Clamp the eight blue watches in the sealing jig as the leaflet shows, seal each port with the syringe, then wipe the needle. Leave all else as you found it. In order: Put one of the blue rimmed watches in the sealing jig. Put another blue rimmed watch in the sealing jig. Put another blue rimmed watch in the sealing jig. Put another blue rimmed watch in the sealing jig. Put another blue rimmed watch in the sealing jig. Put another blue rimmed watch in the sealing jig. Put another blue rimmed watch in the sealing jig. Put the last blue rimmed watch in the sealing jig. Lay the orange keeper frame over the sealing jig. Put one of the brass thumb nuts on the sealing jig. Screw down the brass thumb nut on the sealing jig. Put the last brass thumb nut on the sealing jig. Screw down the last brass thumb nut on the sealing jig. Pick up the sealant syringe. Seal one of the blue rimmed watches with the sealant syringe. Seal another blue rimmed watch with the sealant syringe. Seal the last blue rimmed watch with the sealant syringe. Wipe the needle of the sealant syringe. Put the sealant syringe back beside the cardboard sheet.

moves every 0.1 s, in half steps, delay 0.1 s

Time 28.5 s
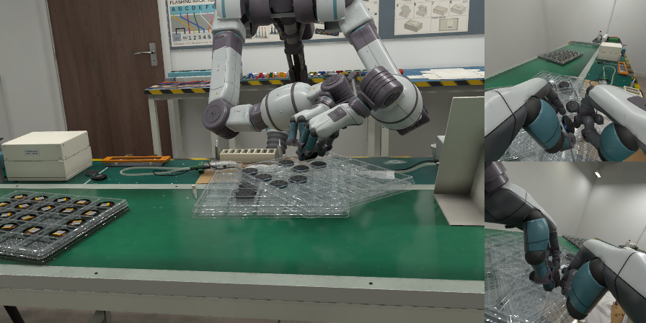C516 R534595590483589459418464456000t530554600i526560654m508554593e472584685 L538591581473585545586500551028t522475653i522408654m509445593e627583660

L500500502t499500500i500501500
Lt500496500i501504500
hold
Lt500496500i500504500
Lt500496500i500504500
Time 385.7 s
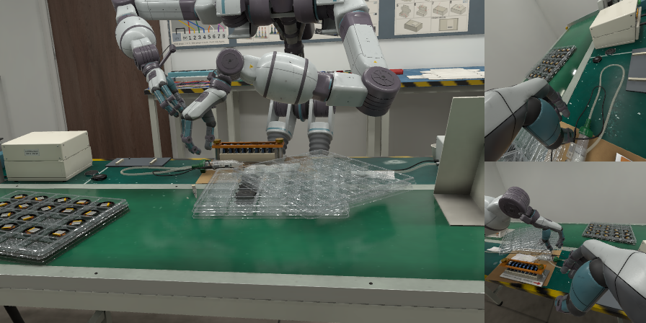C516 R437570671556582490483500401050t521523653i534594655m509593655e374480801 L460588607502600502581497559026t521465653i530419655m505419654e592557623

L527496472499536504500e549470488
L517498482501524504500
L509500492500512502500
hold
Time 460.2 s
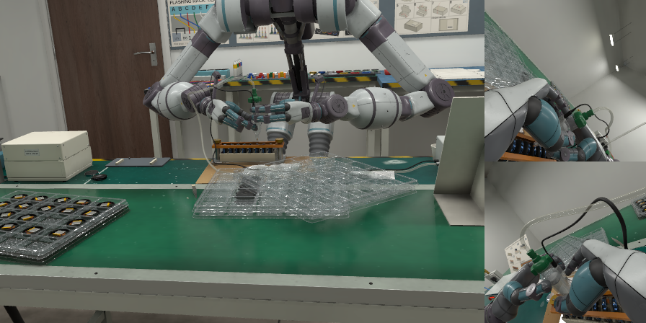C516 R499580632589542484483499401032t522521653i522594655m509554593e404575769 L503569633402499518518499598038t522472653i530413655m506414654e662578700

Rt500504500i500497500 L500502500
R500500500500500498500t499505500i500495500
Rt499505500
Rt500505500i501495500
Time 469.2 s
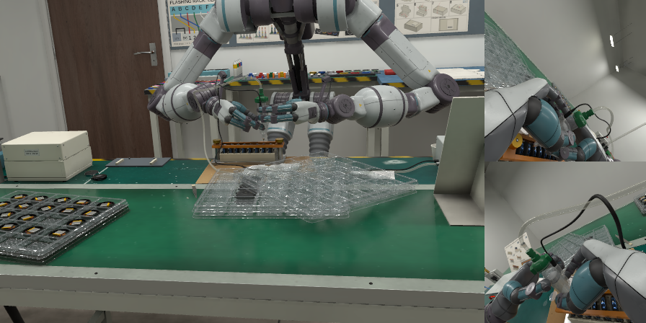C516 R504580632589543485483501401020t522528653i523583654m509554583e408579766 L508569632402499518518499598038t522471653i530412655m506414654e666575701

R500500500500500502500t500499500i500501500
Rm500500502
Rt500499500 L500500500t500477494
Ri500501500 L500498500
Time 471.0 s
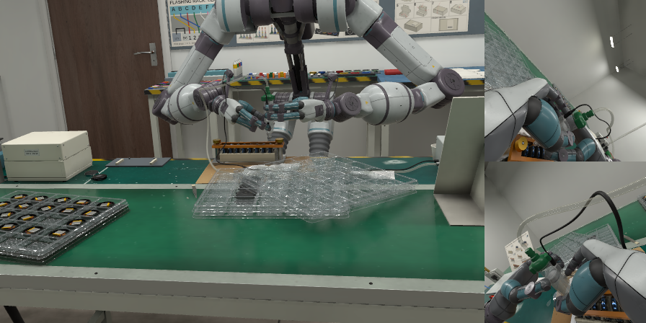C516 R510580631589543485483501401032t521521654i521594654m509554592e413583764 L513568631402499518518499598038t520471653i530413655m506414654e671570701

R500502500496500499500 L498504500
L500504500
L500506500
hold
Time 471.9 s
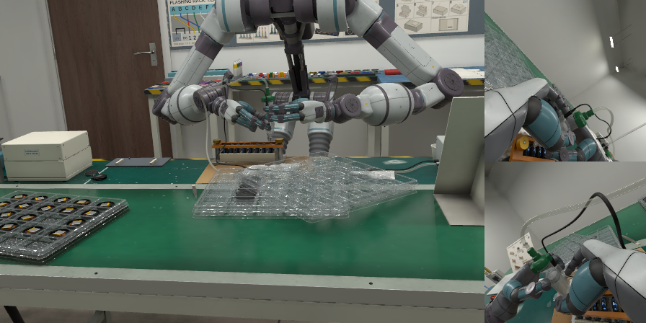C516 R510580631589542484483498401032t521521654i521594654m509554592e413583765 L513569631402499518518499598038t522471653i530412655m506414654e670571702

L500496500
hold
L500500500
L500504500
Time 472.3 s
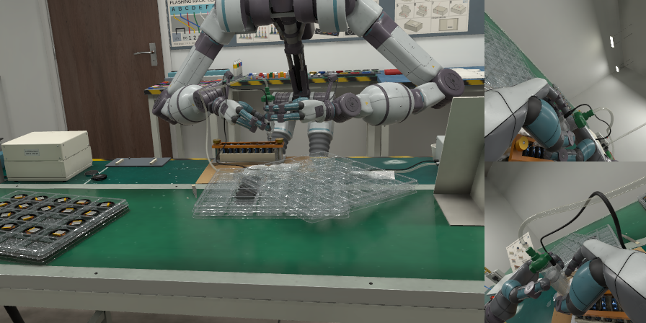C516 R510580631589542484483499401032t521521654i521594654m509554592e413583765 L513568631402500518518499598038t521471653i530413655m506414654e670570702

L498506500
hold
L500504500
hold
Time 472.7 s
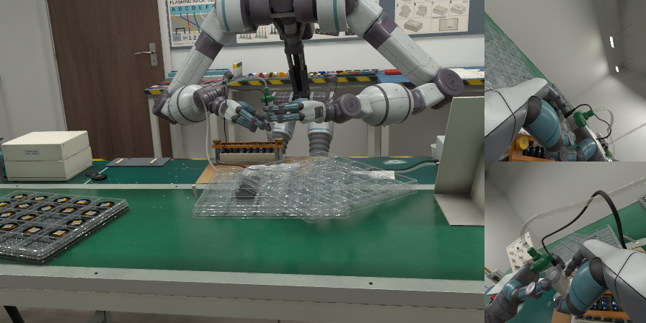C516 R510580631589542484483499401032t521521654i521594654m509554592e413583765 L513569631402499518518499598038t522471653i530412655m506414654e670571702

hold
hold
R498502498500500498500 L500500500
L500496500
hold
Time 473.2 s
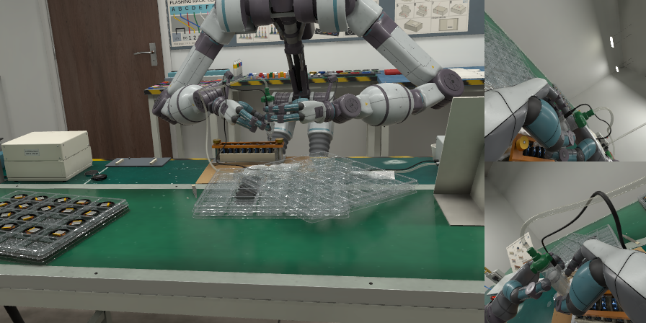C516 R509580631589542484483499401032t521521654i521594654m509554592e413583765 L513569631402499518518499598038t522472653i530412655m506414654e670571702

L498498498
hold
L500504500
L500506500
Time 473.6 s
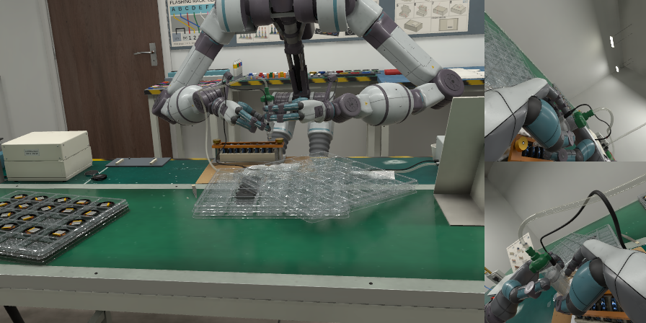C516 R509581630590541484483499401032t521521654i521594654m509554592e413583765 L513568631402499518518499598038t521472653i530413655m506414654e670571701

hold
L500502500
hold
hold
R500500500502500498500t500505499i500497500
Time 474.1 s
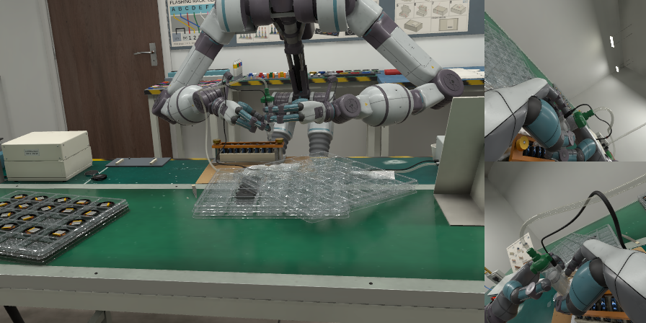C516 R509581630590541484483499401032t521521654i521594654m509554592e413583765 L513569631402499518518499598038t522471653i530413655m506414654e670571702

Rt500506499i501495500
R498502500500500498500t500505500
Rt500503500i501496500
R500500500t500498500i500496500
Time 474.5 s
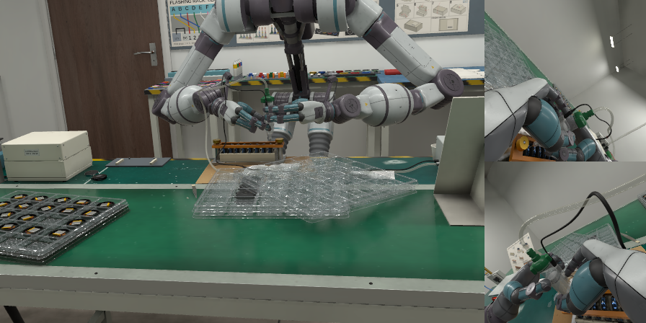C516 R509581631590540484483500401025t522526653i522590654m509554592e413583765 L513569631402499518518499598038t522471653i530413655m506414654e670571702

Ri500496500
Rt500502500i500499500
Rt500508499i500496499m500500498
Rt501512498i501492498m500500496
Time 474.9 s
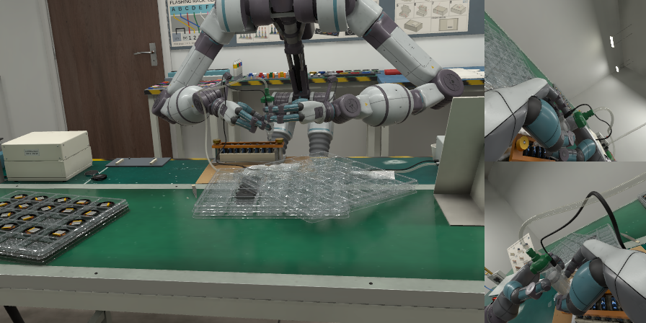C516 R509581631590540484483500401025t521525653i523586655m509554592e413583765 L513569631402499518518499598038t522472653i530413655m506414654e670571702

Rt501513498i501491498
Rm500500496
Ri501492499m500500496
Rm500500496
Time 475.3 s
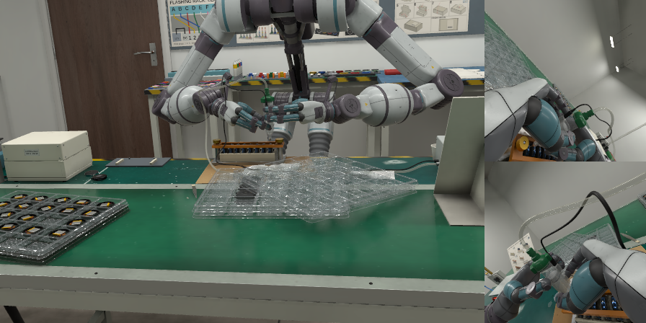C516 R509581631590540484483500401020t522529653i523584654m509554588e413583765 L513569631402499518518499598038t522471653i530412655m506414654e670571702

Rm500500496
Rm500500496
hold
Rm500501497
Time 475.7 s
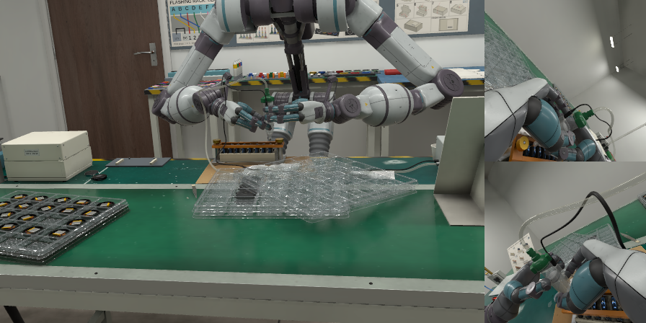C516 R509581631590540484483500401020t522529653i523584654m509554583e413583765 L513569631402499518518499598038t522471653i530412655m506414654e670571702

hold
hold
Rt501508499i501494499m500501499
R500500498500500502500t500503500i500498500m500499500
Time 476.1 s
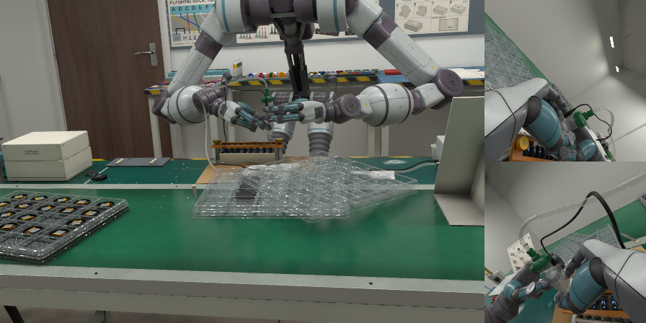C516 R509581631590540484483500401020t522529653i523584654m509555580e413583765 L513569631402499518518499598038t522471653i530412655m506414654e670571702

Rt500499500i500501500m500499501
hold
Ri500501500
Rt500500499i500501500 L500498500
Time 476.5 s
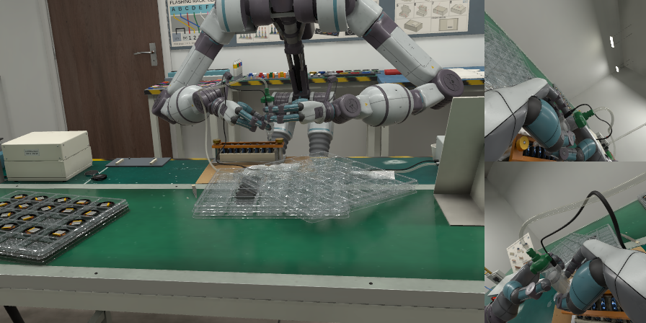C516 R509581630590541484483500401023t521526653i523585655m509554580e413583765 L513569631402499518518499598038t522471653i530412655m506414654e670571702

Rt500498500i499503500 L498494500
R494500501t500494500i499508500m500500504 L494492501
R486498503t500494500m500500507 L488492502
R479498506t500497500m500500508 L481494506
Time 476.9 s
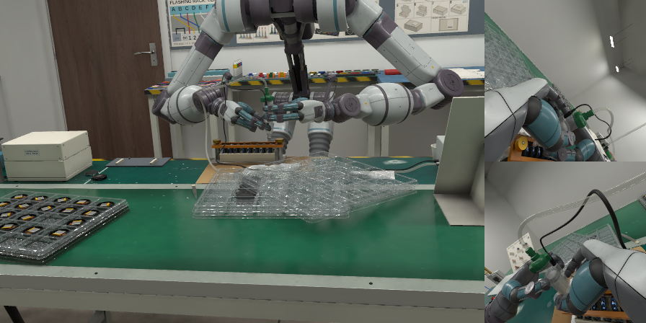C516 R509581630590541484483500401027t521524653i522589655m509554581e412583765 L512568631402499518518499598038t521471653i530413655m506414654e670571701

R477498507m500500507 L477498507
R480498504t500501500m500500505 L480500504
R488498502 L488502500
Rm500500502 L494502501
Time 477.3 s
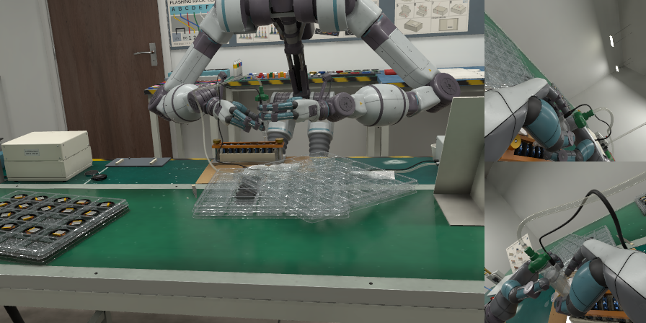C516 R505580632590541484483500402032t521521653i522594655m509554591e408580767 L508567632402499518518499598038t521471653i530413655m506414654e666574701

hold
hold
hold
L502502500
R502502498498500500500
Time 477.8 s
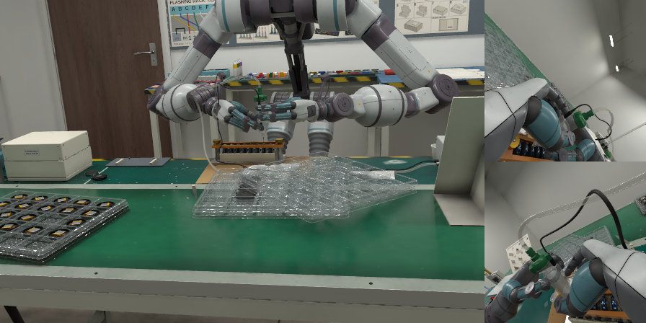C516 R504580632590541484483500401032t521521653i522594655m509554593e408579767 L507568632402500518518499598038t521471653i530413655m506414654e666575701

L502504498
L500504498
L500506500
hold
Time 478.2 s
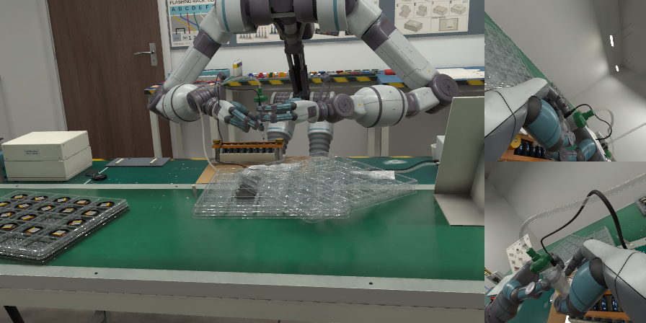C516 R504580631590541484483499402032t521521653i522594655m509554593e408579767 L508568632402499518518499598038t521471653i530413655m506414654e666575701

hold
L500502500
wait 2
R500500500500500498500t500503500i500497500
Rt500505500i501495500
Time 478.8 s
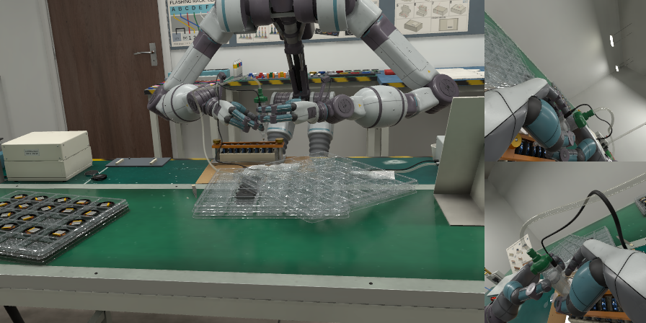C516 R504580631590541484483499402032t521521653i522594655m509554593e408579767 L508569632402499518518499598038t522471653i530413655m506414654e666575701

hold
Rt500504500i501495500
Rt500499500i500496500
Rt500501500i500499500
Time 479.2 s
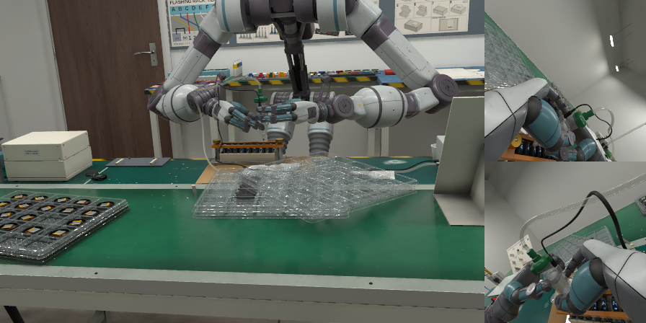C516 R504580631590540484483499402025t522525653i523588655m509554593e408579767 L508569632402499518518499598038t521471653i530412655m506414654e666575701

Rt500504499i500497499m500500498
Rt500508499i500494499
Rt500505500i500498500
R500500500500500502500t500499500i499505500m500500501
Rt500495500i499509500m500500502
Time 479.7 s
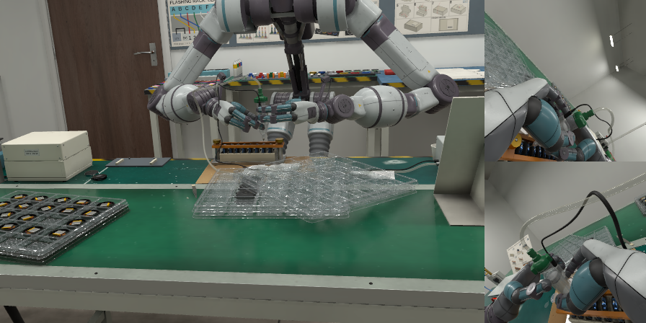C516 R504580632590540484483499402022t522527653i523585654m509554591e408579767 L508569632402499518518499598038t521471653i530412655m506414654e666575701

Rt500495500i499509500
Ri499505500 L500498500
L500494500
L500490500
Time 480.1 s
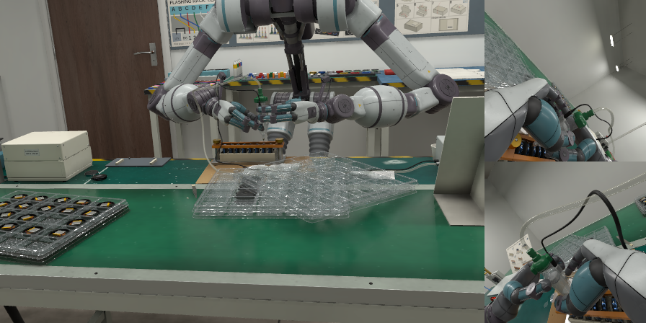C516 R504580632590541484483499402031t521522653i521594654m509554593e408579767 L508569632402500518518499598038t521471653i530413655m506414654e666575701

L500490500
L500494500
hold
Lt503476494m500507498
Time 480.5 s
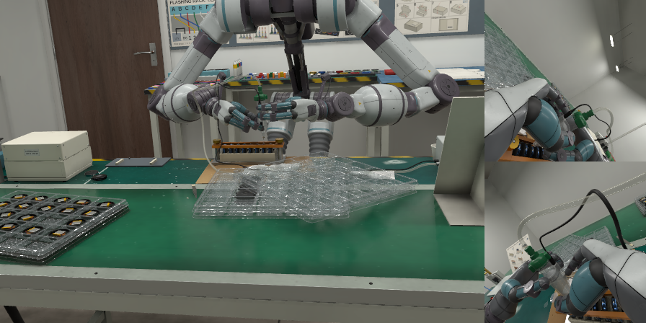C516 R504580631590541484483499402032t521522653i521594654m509554593e408579767 L508567632402500518518499598038t521471653i530412655m506414654e666575701

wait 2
R498498500 L500496500
R496498501 L500494500
R488494500 L500490500e506492489
R480490502 L500488500e506492489
R471486506 L500488500e504494491
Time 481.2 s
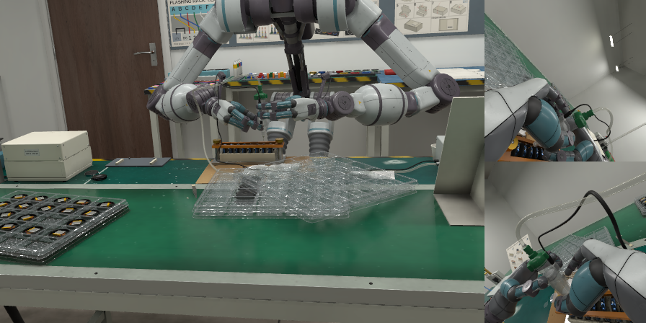C516 R503580632590541484483499402032t521522653i521594654m509554593e407578767 L508566632402499518518499598038t521471653i530412655m506414654e666574700

R467486509 L500490500e501498496
R473488516 Le500500498
R481492524
R490498539
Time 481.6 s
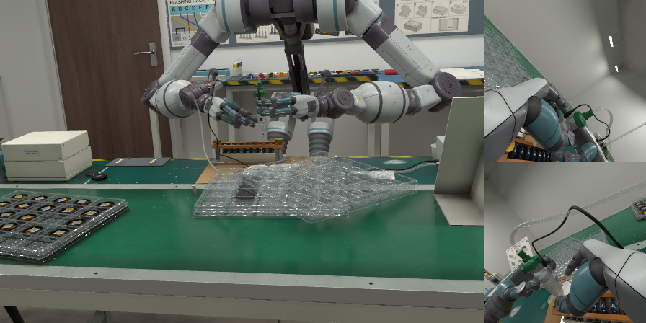C516 R497577633590541484483499402032t522522653i521594654m509554593e402573770 L508564632402500518518499598038t521471653i530412655m506414654e667573698

R492498551
R493500557e474458550
R487500558e467448550
R479500557e463438550
